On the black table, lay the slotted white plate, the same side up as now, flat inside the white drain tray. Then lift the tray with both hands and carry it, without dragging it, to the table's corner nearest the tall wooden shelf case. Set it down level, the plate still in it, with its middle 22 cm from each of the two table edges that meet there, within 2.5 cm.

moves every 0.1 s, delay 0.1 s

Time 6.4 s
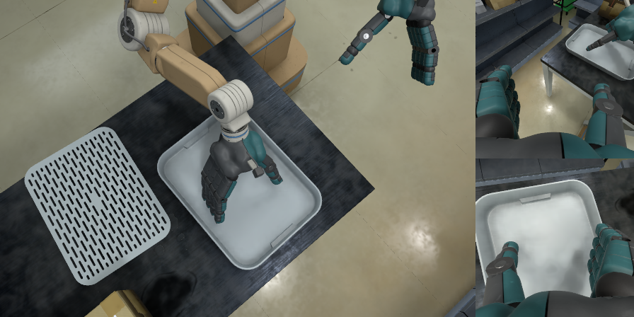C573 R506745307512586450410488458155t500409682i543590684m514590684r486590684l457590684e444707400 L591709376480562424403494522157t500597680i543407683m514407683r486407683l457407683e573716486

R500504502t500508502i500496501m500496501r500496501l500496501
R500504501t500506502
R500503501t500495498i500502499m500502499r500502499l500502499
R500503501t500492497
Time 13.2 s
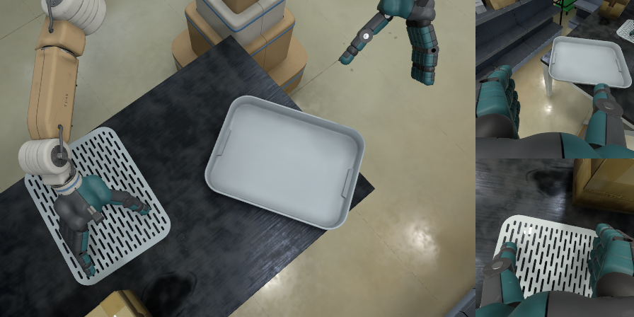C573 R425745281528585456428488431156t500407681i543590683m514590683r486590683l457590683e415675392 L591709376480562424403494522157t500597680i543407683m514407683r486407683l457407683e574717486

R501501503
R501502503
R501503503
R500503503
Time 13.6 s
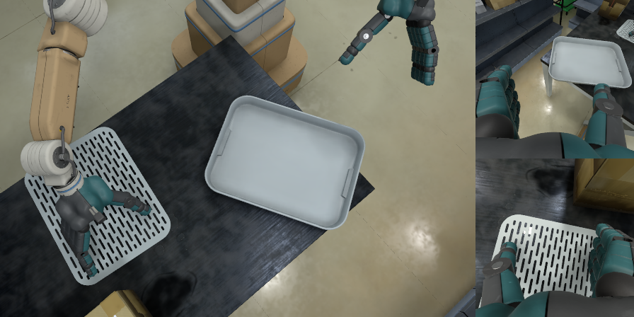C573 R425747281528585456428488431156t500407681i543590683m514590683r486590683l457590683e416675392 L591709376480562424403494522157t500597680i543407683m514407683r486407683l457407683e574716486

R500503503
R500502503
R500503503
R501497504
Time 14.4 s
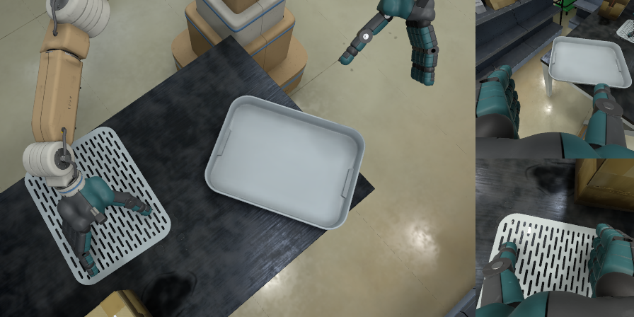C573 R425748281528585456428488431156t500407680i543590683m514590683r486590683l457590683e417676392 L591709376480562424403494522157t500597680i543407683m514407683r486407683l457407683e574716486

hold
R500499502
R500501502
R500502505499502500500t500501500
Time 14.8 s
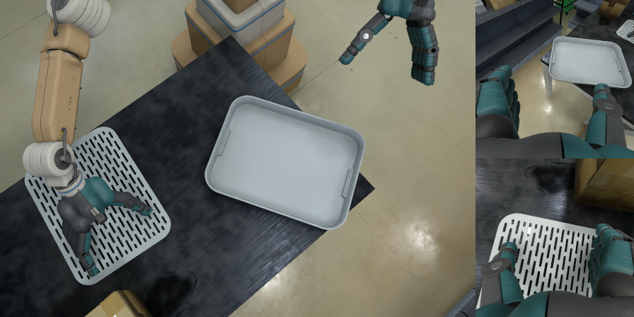C573 R425748280528585456428488431156t500406680i543590683m514590683r486590683l457590683e417676391 L591709376480562424403494522157t500597680i543407683m514407683r486407683l457407683e574716486

R500503510499505500500
R500503516500508501500
R501503521500511501500
R501504524500513500500l500499500
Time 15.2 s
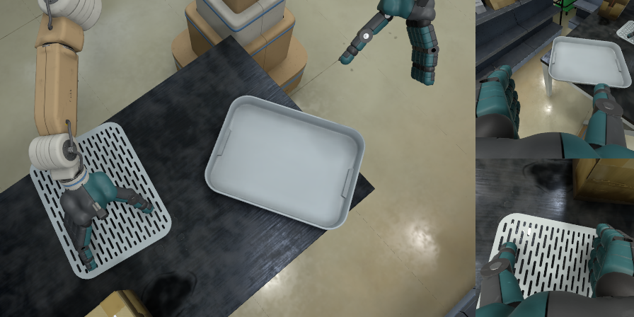C573 R425749284524585453423488438156t500407680i543590683m514590683r486590683l457590683e412677396 L591709377479562424403494522157t500597680i543407683m514407683r486407683l457407683e574716486

R501504525500513500500
R500504523500511500500
R500504518499509500500l500499501
R500504513500506500500t500501501
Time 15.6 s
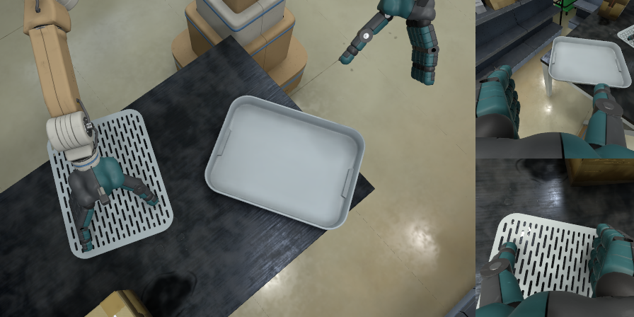C573 R426749293515585449413488453156t500407680i543591683m514591683r486591683l457591683e401674405 L591709377479562424403494522157t500597680i543407683m514407683r486407683l457407683e574716486

hold
R499504505l500498501
hold
hold
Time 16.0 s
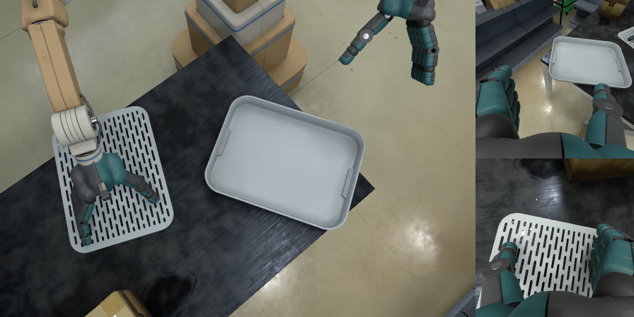C573 R426749295514585449411488456156t500407680i543591683m514591683r486591683l457591683e398672407 L591709376479562424403494522157t500597680i543407683m514407683r486407683l457407683e574716486

hold
Rl500497502
R499503503t500502500i500497500m500497500r500497500l500496501 Lt500498500i500502500m500502500r500502500l500502500
R497494504500501499500t500507500i500492501m500492501r500492501l500491501 L499497500501499502500t500492500i500507500m500507500r500507500l500507500
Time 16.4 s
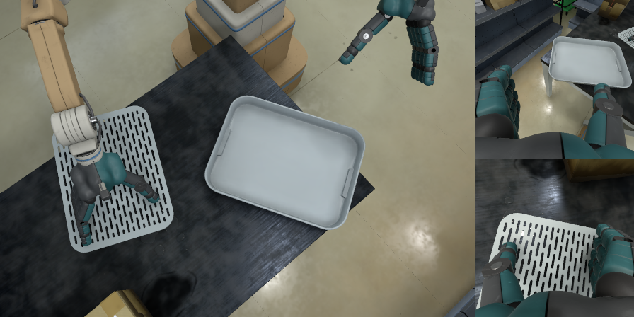C573 R426749295514585449411488456156t500407680i543591683m514591683r486591683l457591683e398672407 L591709376480562424403494522157t500597680i543407683m514407683r486407683l457407683e574716486

R496483505500502497500t500512500i500487500m500487500r500487500l500499500 L498495499503498503500t500488500i500512500m500512500r500512500l500512500
R492477507500503492500t500507500i500487500m500487500r500487500 L498493498505497505500t500489500i500512500m500512500r500512500l500512500
R487479510500504486500t500496500i500489500m500489500r500489500l500505500 L497492498506496507500t500490500i500511500m500511500r500511500l500511500
R483483512501505483500i500488500m500488500r500488500 L497491498507496508500t500490500i500511500m500511500r500511500l500511500
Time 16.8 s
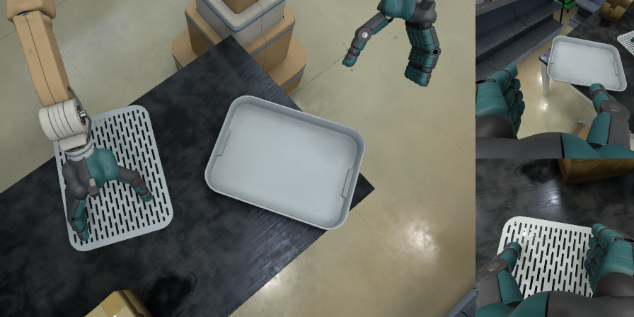C573 R423743297519584449409496459139t500415681i543581684m514581684r486581684l457581684e395665408 L590707375478565427402487518140t500585681i543419684m514419684r486419684l457419684e575715484

R482485512501505482500i500488500m500488500r500488500 L496490496508495508500t500490500i500511500m500511500r500511500l500511500
R482485512501506483500 L496491495508495509500t500490499i500511500m500511500r500511500l500511500
R483486512501506483500i500490499m500490499r500490499 L496491495508495510500t500491499i500511500m500511500r500511500l500511500
R483486513501505482500i500490499m500490499r500490499 L496490496508495510500t500491499i500511500m500511500r500511500l500511500
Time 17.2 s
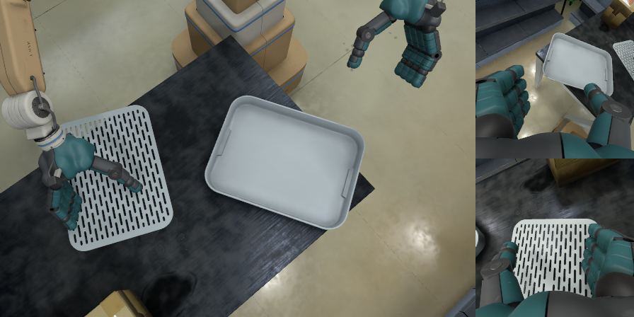C573 R416738301535578448408520467141t500408681i543575684m514575684r486575684l457575684e390655412 L588704373474570434404472508117t500574681i543432684m514432684r486432684l457432684e579709478

R482487516501505482500 L496490495508494509500t500490500i500511500m500511500r500511500l500511500
R482487518501506482500i500490499m500490499r500490499 L495490495508494509500t500489500i500511500m500511500r500511500l500511500
R482488520501506482500 L495490495508495509500t500489500i500511500m500511500r500511500l500511500
R481489523501505482500i500490499m500490499r500490499 L496490496508495510500t500489500i500512500m500512500r500512500l500512500
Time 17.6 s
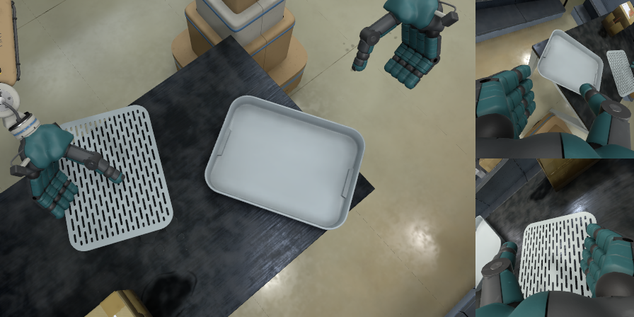C573 R409733306550568446414545476138t500408681i543572684m514572684r486572684l457572684e387650416 L586701370469574440409459496093t500564681i543445684m514445684r486445684l457445684e584702473

R480490526501505481500 L496491495509495510500t500489500i500512500m500512500r500512500l500512500
R480490528501505481500i500491499m500491499r500491499 L496490495509495509500t500489500i500512500m500512500r500512500l500512500
R480491529501505482500i500491499m500491499r500491499 L496490495508494509500t500489500i500512500m500512500r500512500l500512500
R480492531501505482500m500491499r500491499 L496490496508494510500t500488500i500513500m500513500r500513500l500513500
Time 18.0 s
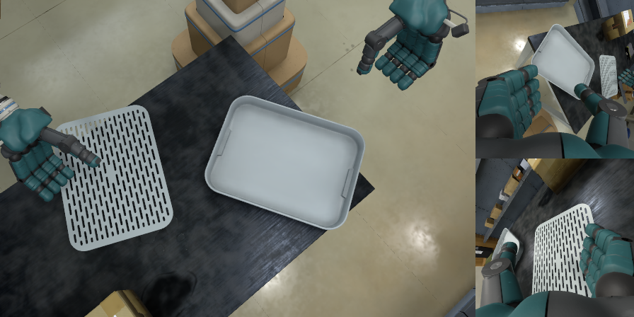C573 R399729316561554442427566484137t500408681i543570684m514570684r486570684l457570684e383651422 L584697367462577448417447482068t500553681i543459684m514459684r486459684l457459684e588694468

R479492534501505481500 L496491496508495510500t500488500i500513500m500513500r500513500l500513500
R478494536501505481500 L496491495508495509500t500488500i500512500m500512500r500512500l500512500
R478495537501505481500 L496491495508494509500t500488500i500506500m500506500r500506500l500506500
R478495538501505481500 L496490495508494510500t500487500i500504500m500504500r500504500l500504500
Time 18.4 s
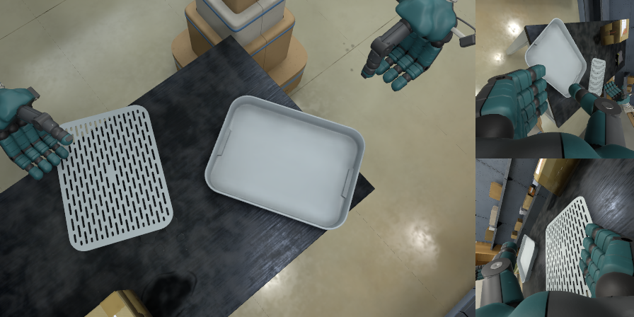C573 R389727329568538437445583491136t500408681i543570685m514570685r486570685l457570685e380655430 L582694365455577455427439468042t500541681i543474684m514474684r486474684l457474684e592686464

R478495538501505481500 L496490496508495510500t500487500
R478496539501505482500m500503499r500503499 L496491496508495509500t500496499i500503499m500503499r500503499l500503499
R478496539501505482500t500501501i500503499l500508500 L496492496507495509500t500498500i500501500m500501500r500501500l500501500
R478496538501505481500t500510503i500499499m500499499r500499499l500499499 L496492497506495508500t500498500
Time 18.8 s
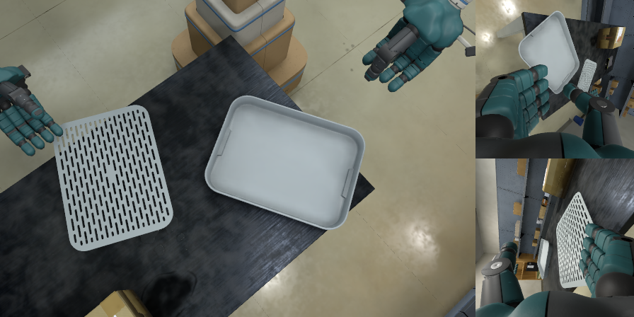C573 R378725344570521432468595496137t500408681i543571685m514571685r486571685l457571685e378662439 L580691362447575461440434455029t500531681i543477684m514477684r486477684l457477684e594677461

R479496537501504481500t500503500i500498499m500498499r500498499l500498499 L498493498505496506500t500492498i500502499m500502499r500502499l500502499
R483497532501503484500t500508499i500492499m500492499r500492499l500492499 L498494498504497505500t500498500i500499500m500499500r500499500l500499500
R487497526501503487500t500508499i500489500m500489500r500489500l500489500 L498495499503498504500t500497500
R492497519500502491500t500509499i500488500m500488500r500488500l500488500 L499496500503498503500i500499500m500499500r500499500l500499500
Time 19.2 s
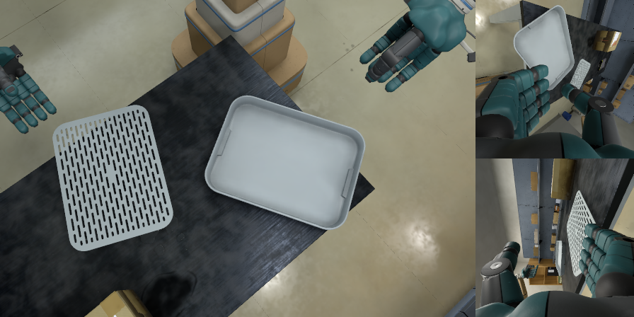C573 R369724358568506427491600500127t500414682i543567683m514567683r486567683l457567683e378671446 L579689360442573464449433446025t500528680i543477683m514477683r486477683l457477683e595672459

R495497514500501494500t500509499i500488500m500488500r500488500l500488500 L499497501502498502500
R499497508t500509499i500488500m500488500r500488500l500488500 L499497501501499501500
R501498504t500510499i500488500m500488500r500488500l500488500
R502498502499500499500t500510499i500488500m500488500r500488500l500488500
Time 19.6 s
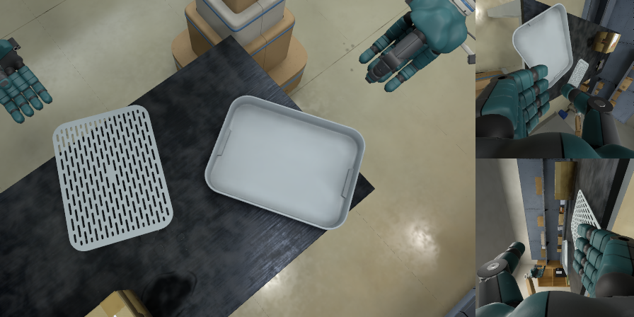C573 R366724362567501426499600500102t500425681i543553684m514553684r486553684l457553684e379675448 L578688360441573465452433443025t500527680i543477683m514477683r486477683l457477683e595669458

Rt500511500i500488500m500488500r500488500l500488500
R501497501500500500500t500511500i500488500m500488500r500488500l500488500
Rt500512500i500489500m500489500r500489500l500489500
Rt500512500i500495500m500495500r500495500l500495500
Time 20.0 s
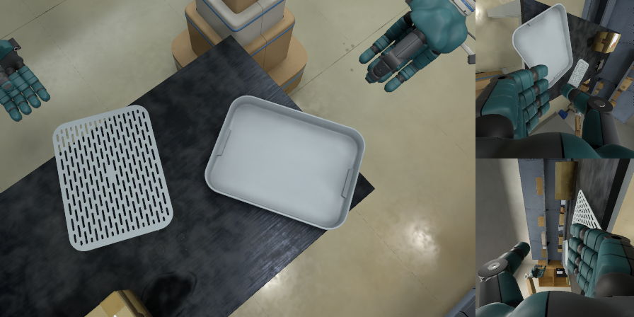C573 R366724362567500426500600500077t500436681i543538684m514538684r486538684l457538684e379676448 L578688360441573465451433443025t500527680i543477683m514477683r486477683l457477683e595669458

R502498502t500512500i500496500m500496500r500496500l500496500
Rt500512500
Rt500512500
Rt500512500
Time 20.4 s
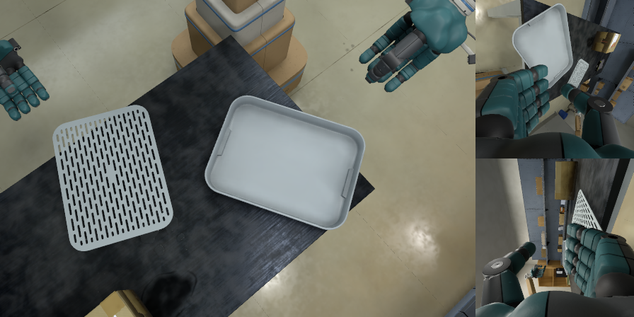C573 R366724362567500426500600500059t500448681i543533684m514533684r486533684l457533684e379676448 L578688360441573465451433443025t500527680i543477683m514477683r486477683l457477683e595669458

Rt500512500
Rt500508500i500499500m500499500r500499500l500499500
Rt500507498i500496499m500496499r500496499l500496499
Rt500502500i500499500m500499500r500499500l500499500
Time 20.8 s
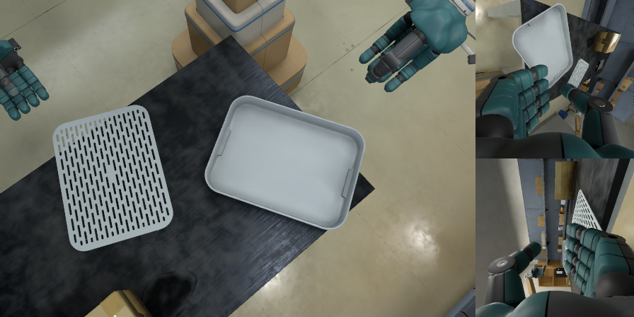C573 R366724362567500426500600500048t500459681i543533684m514533684r486533684l457533684e379676448 L578688360441573465451433443025t500527680i543477683m514477683r486477683l457477683e595669458

R501498502t500501500 L500500502
R501502502t500507499i500499500m500499500r500499500l500499500e502509496 L500504502e499501497
R501509502t500501500i500501500m500501500r500501500l500501500e502515496 L500511502500500501500e499509497
R501516501t500501500e503522496 L500518502e499517497
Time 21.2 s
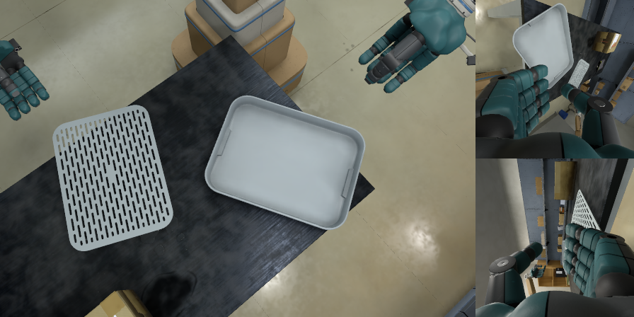C573 R366725362567500426499600500043t500462680i543531683m514531683r486531683l457531683e379677448 L578690360441573465451433443024t500527680i543477683m514477683r486477683l457477683e595670458

R501521501t500501501e505528494 L500522502e499522497
R502525502i500501500m500501500r500501500l500501500e508535491 L500526502e499525497
R501524502500500500500e508533491 L500525502e499524497
R501521501t500501500e507530492 L500523502e499522497
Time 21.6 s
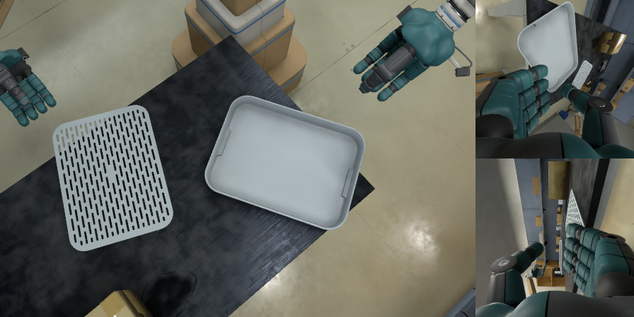C573 R366736362567500426500600500043t500463680i543532684m514532684r486532684l457532684e381687447 L578701360440572465452433443024t500527680i543477683m514477683r486477683l457477683e596681457

R501517502e504525494 L500519502e499520496
R502518502e505526494 L499519502e499520496
R502518502e505526493 L500518502e499520496
R502518502e505525494 L500518502e500520496
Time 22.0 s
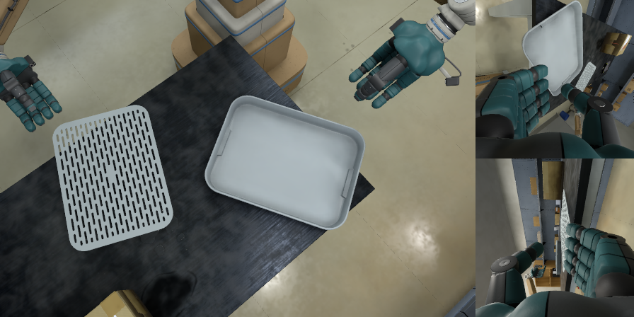C573 R366746362567501426499600500043t500464681i543532684m514532684r486532684l457532684e382698445 L578711360440572465452433443024t500527680i543477683m514477683r486477683l457477683e596692457

R501517502e504524494 L500518502e500520496
R501517502e505525493 L500518502e500520496
R501517501e506526492 L500517502e500520496
R502515501e504523494 L500514502e500519495
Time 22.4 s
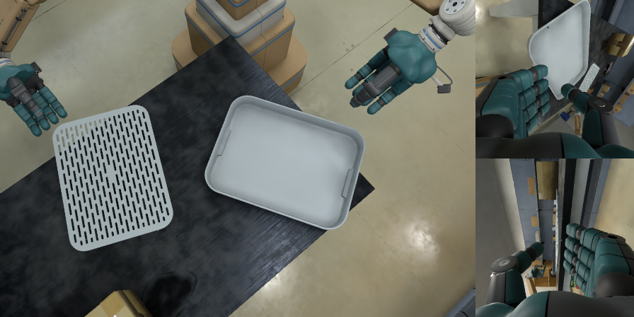C573 R366754362567501425499600500043t500464680i543532684m514532684r486532684l457532684e383707444 L578719360440572465452433443024t500527680i543477683m514477683r486477683l457477683e597703457

R502510501e500515499 L499509502e501516494
Re500508499 Le500507495
hold
hold
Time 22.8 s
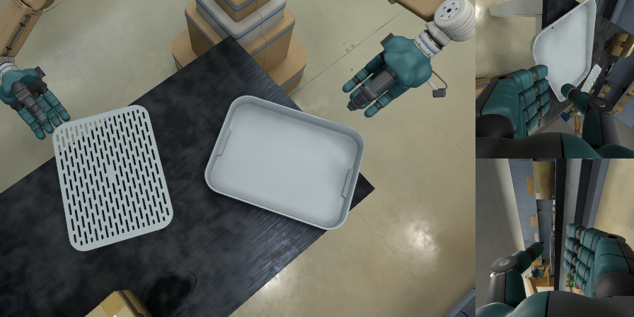C573 R366759362567501426500600500043t500464680i543532684m514532684r486532684l457532684e383713444 L578723360440572465452433443025t500527680i543477683m514477683r486477683l457477683e597711456

hold
hold
R511495495t500502500i500498500m500498500r500498500l500498500
R520492488499500499500t500505500i500495500m500495500r500495500l500495500
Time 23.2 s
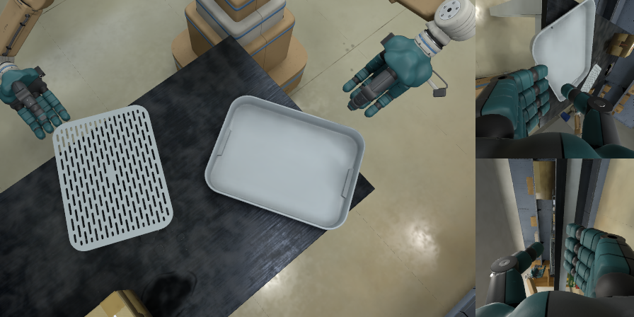C573 R366759362567501425499600500043t500464680i543532684m514532684r486532684l457532684e383712444 L578723360440572465452433443024t500527680i543477683m514477683r486477683l457477683e597710456

R523492485
R520495485500501500500t500505500i500495500m500495500r500495500l500495500
R517497485t500505500i500495500m500495500r500495500l500495500
R514497487t500505500i500495500m500495500r500495500l500495500
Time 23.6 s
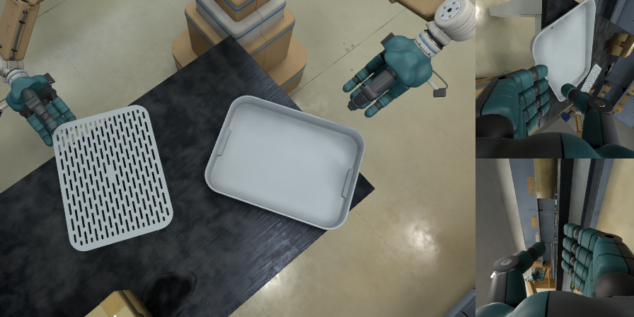C573 R375757356566499425500600499034t500468680i543528683m514528683r486528683l457528683e380704446 L578723360440572465452433443024t500527680i543477683m514477683r486477683l457477683e597710456

R509497493t500505500
Rt500505499
Rt500502500
Rt500503499i500498500m500498500r500498500l500498500
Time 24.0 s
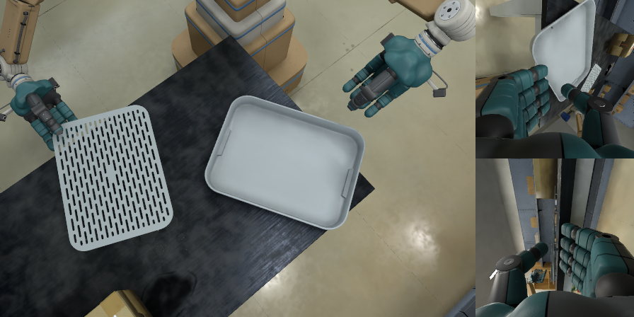C573 R378757352566500425500600500024t500473680i543523683m514523683r486523683l457523683e379702445 L578723360440572465452433443024t500527680i543477683m514477683r486477683l457477683e597710456

Rt500502500i500497500m500497500r500497500l500497500
Rt500504500i500495500m500495500r500495500l500495500
Ri500495500m500495500r500495500l500495500
Rt500504500i500495500m500495500r500495500l500495500
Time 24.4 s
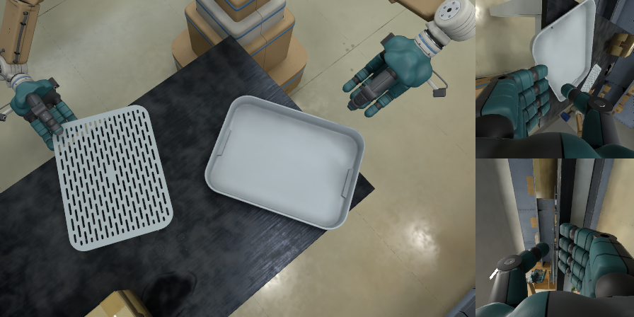C573 R378757352566500425500600500018t500476680i543519683m514519683r486519683l457519683e379702445 L578723360440572465452433443024t500527680i543477683m514477683r486477683l457477683e597710456

Rt500504500i500495500m500495500r500495500l500495500
Rt500504500i500495500m500495500r500495500l500495500
Rt500504500i500495500m500495500r500501500l500495500
Rt500504500i500495500m500495500l500495500
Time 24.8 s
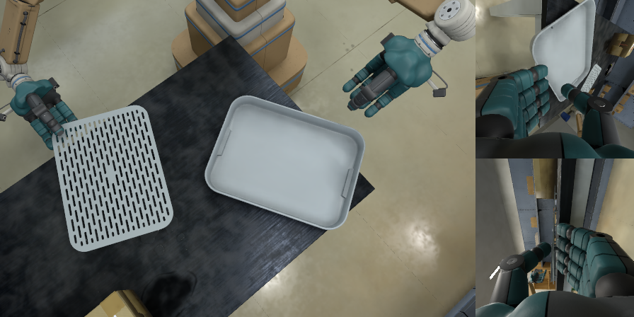C573 R378757352566500425500600500008t500479680i543514683m514514683r486514683l457514683e379702445 L578723360440572465452433443024t500527680i543477683m514477683r486477683l457477683e597710456

Rt500504500i500495500m500495500l500495500
Rt500504500i500495500m500495500l500495500
Rt500504500
Rt500502499i500499499m500499499r500499499l500499499
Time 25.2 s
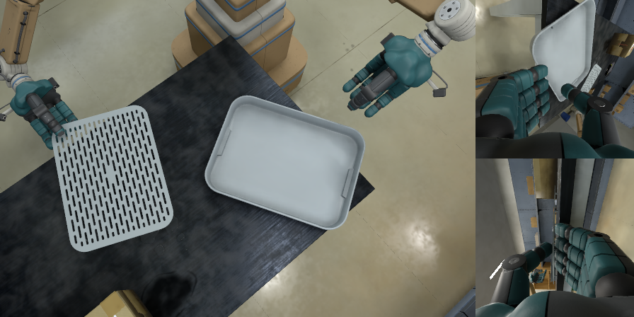C573 R378757352566500425500600500002t500483680i543511684m514511684r486511684l457511684e379702445 L578723360440572465452433443024t500527680i543477683m514477683r486477683l457477683e597710456

Rt500506497i500497499m500497499r500497499l500497499
Rt500507497
Rt500507497i500497499m500497499r500497499l500497499
Rt500508496
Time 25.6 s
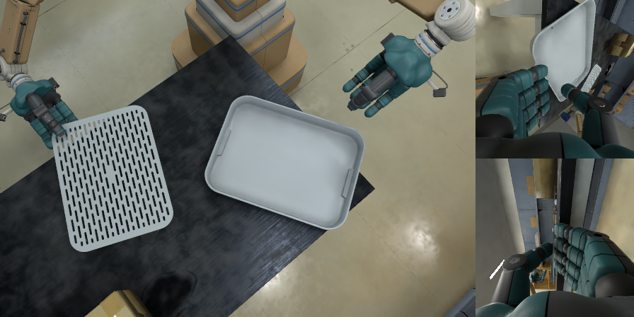C573 R378757352566500425500600500000t500485679i543510683m514510683r486510683l457510683e379702445 L578723360440572465452433443024t500527680i543477683m514477683r486477683l457477683e597710456

Rt500510495i500496498m500496498r500496498l500496498
Rt500512495i500495498m500495498l500495498
Rt500513495r500495498
R500496501t500514493i500494497m500494497r500494497l500494497
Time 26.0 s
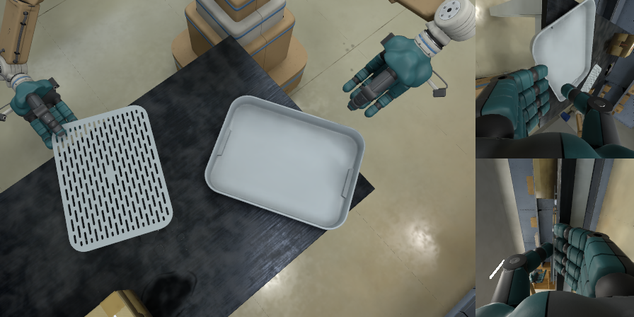C573 R378757352566500425500600500000t500485679i543509683m514509683r486509683l457509683e379702445 L578723360440572465452433443024t500527680i543477683m514477683r486477683l457477683e597710456

R500487501499500498500
R501477501498500497500t500515493m500493497l500493497
R501467501496500497500
R501460501495499496500t500513495i500495498m500494498r500495498l500494498
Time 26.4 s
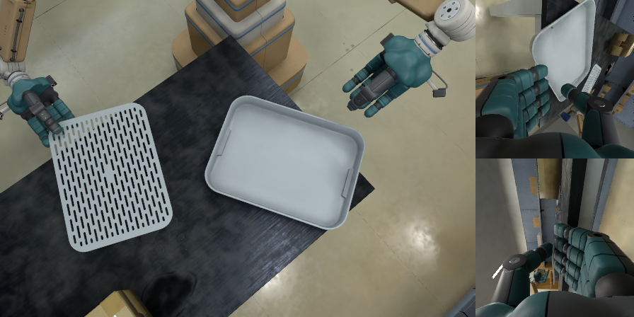C573 R378751351566497425502600498000t500486679i543509682m514509682r486509682l457509682e378698445 L578723360440572465452433443024t500527680i543477683m514477683r486477683l457477683e597710456

R502458498495498495500t500514494i500494498r500494498
R505460494495496495500t500515493
R508462487496493496500t500516493
R511465482496491496500
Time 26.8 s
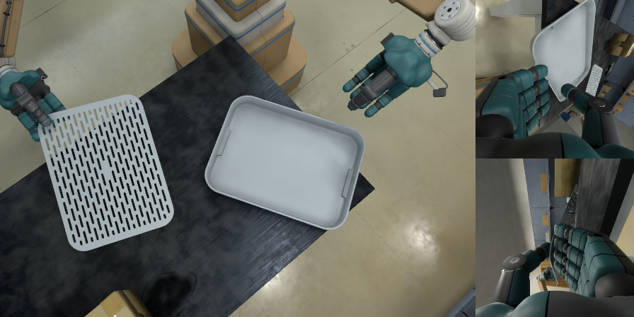C573 R380734349569489428508599493000t500484680i543509683m514509683r486509683l457509683e377687442 L578723360440572465452433443024t500527680i543477683m514477683r486477683l457477683e597710456

R513468479496489496500
R514473478496489496500
R511478482497491497500
R508484488498494498500
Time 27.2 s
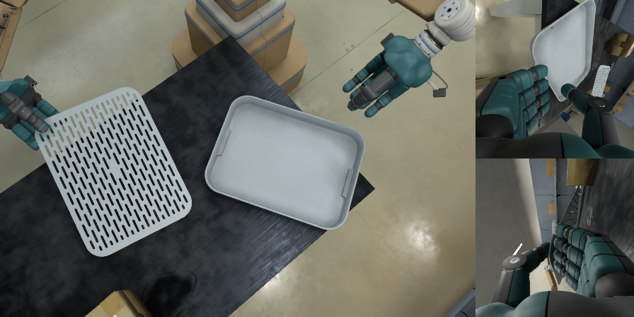C573 R385723339579485441513599491000t500484680i543509683m514509683r486509683l457509683e380688432 L578723360440572465452433443024t500527680i543477683m514477683r486477683l457477683e597710456

R505490495498497498500
hold
hold
hold
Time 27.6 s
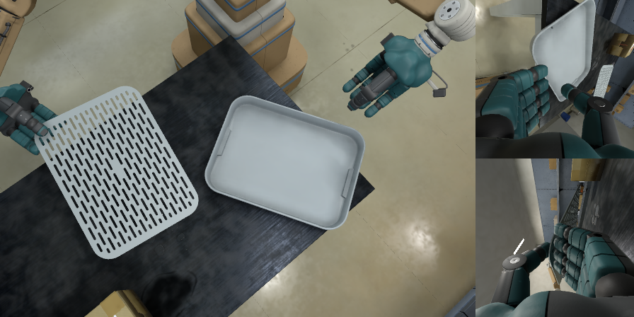C573 R386720336582483445514599490000t500484680i543509683m514509683r486509683l457509683e383692427 L578723360440572465452433443024t500527680i543477683m514477683r486477683l457477683e597711456

hold
hold
R503496503499500498500
hold
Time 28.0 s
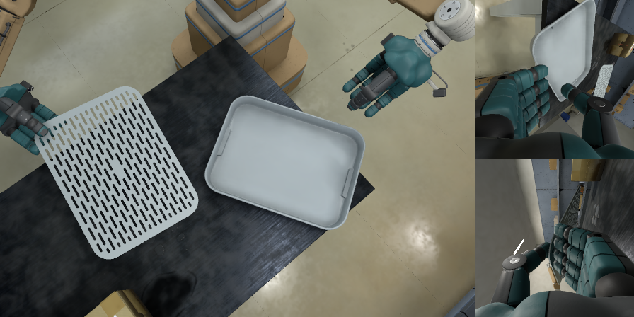C573 R386720336581483444514599490000t500484680i543509683m514509683r486509683l457509683e383692427 L578723360440572465452433443024t500527680i543477683m514477683r486477683l457477683e597711456

hold
R502496502
hold
hold
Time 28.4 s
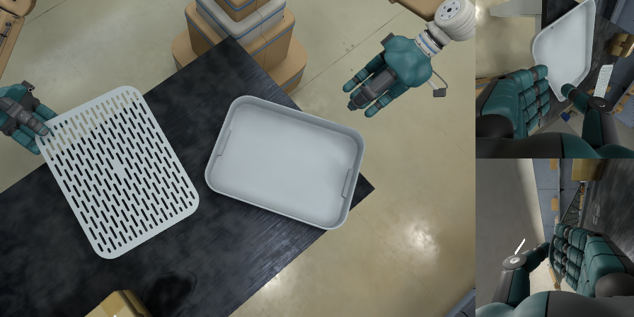C573 R387720336581482444515598490000t500484680i543509683m514509683r486509683l457509683e383692427 L578723360440572465452433443024t500527680i543477683m514477683r486477683l457477683e597710456

R509497501499498499500
R519497499499496499500
R531497497499494499500
R539498496499493499500
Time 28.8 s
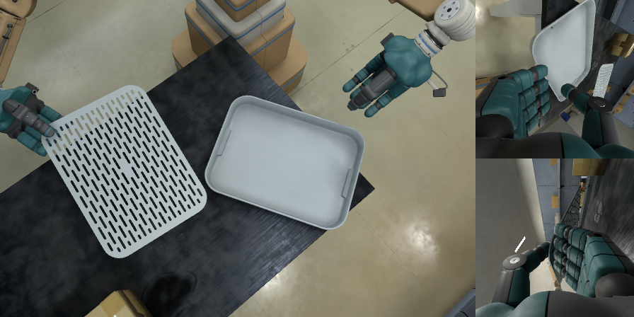C573 R392720335583482448515598490000t500484680i543509683m514509683r486509683l457509683e383691426 L578723360440572465452433443024t500527680i543477683m514477683r486477683l457477683e597710456

R544498494499492499500
R547498493500491499500
R548498493500490498500t500518491r500495498
R548497494499490499500
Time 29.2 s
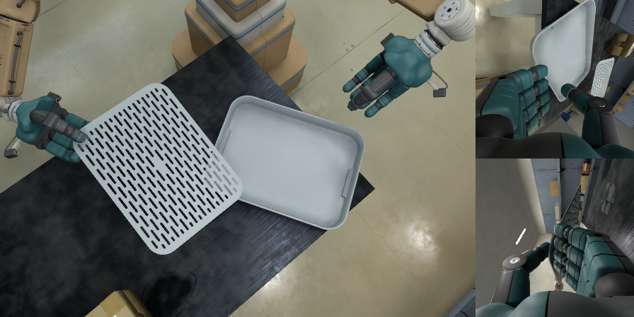C573 R411721332589481459517598492000t500484680i543509683m514509683r486509683l457509683e384688423 L578723360440572465452433443024t500527680i543477683m514477683r486477683l457477683e597710456

R547497494499491499500
R547498494500491499500
R547498494500491499500
R547498493499491499500
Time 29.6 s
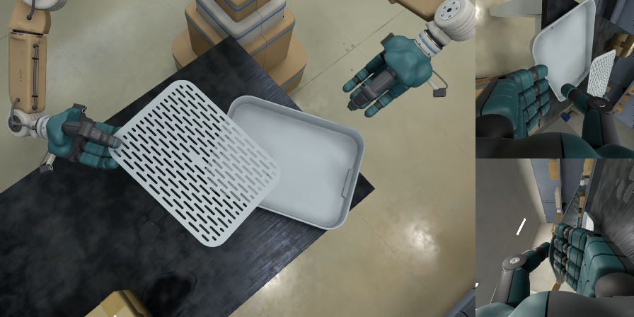C573 R432721328594480472520598494000t500484680i543509683m514509683r486509683l457509683e387691417 L578723360440572465452433443024t500527680i543477683m514477683r486477683l457477683e597711456

R547498493499491499500
R547498493500491499500
R548498493500491499500
R548498493500491499500
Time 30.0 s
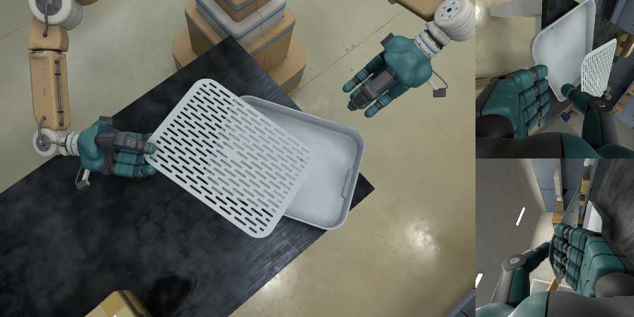C573 R452722325597479485521598497000t500484680i543509683m514509683r486509683l457509683e393700411 L578723360440572465452433443024t500527680i543477683m514477683r486477683l457477683e597711456

R548499493500491499500
R547499492500491499500
R546499492500492499500
R544499493500492499500
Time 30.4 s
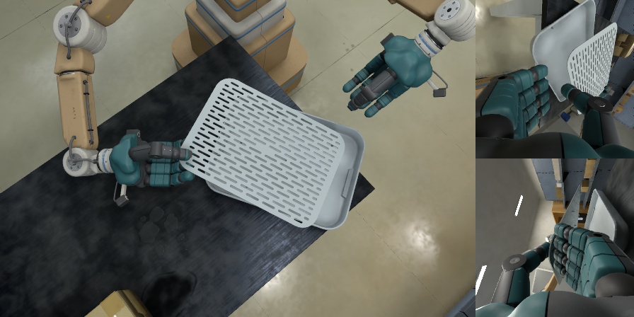C573 R473723321598478500522598499000t500484680i543509683m514509683r486509683l457509683e404711402 L578723360441572465452433443024t500527680i543477683m514477683r486477683l457477683e597711456

R536502496500494501500
R528506497500496503500
R515512499499498506500
R506517501499499509500
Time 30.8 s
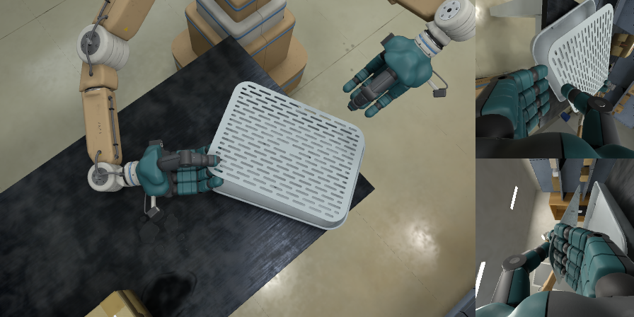C573 R487726318598481509519598501000t500484680i543509683m514509683r486509683l457509683e416718394 L578723360440572465452433443024t500527680i543477683m514477683r486477683l457477683e597711456

R501518502499500512500
R500516502499501513500 L498499500
R500510503499501514500 L492502492
R500506502498501516500 L485507483
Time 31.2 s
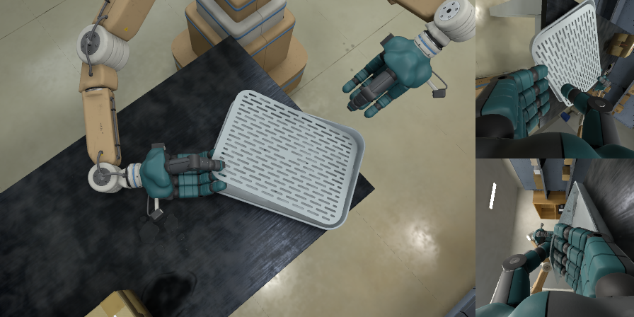C573 R488734318600499509501600499000t500485679i543509683m514509683r486509683l457509683e417717393 L578723359440572465452433443025t500527680i543477683m514477683r486477683l457477683e597711456

R499503502498501518500 L478511477500500499500
R499503502498500518500 L477513475
R500501502498500516500 L480514479
R501501502499501514500t500514494m500493497r500494498l500493497 L485516484
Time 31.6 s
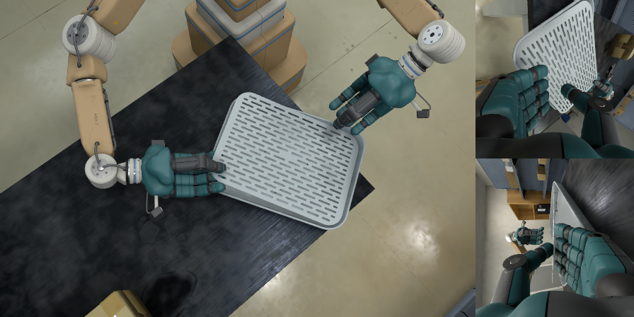C573 R488738318596525509475597497000t500486678i543509683m514509683r486509683l457509683e411709394 L569729348440573466451434443025t500527680i543477683m514477683r486477683l457477683e591704450

R501500503499501511500 L490517490
R500498503499500508500 L492516494
L496509499
hold
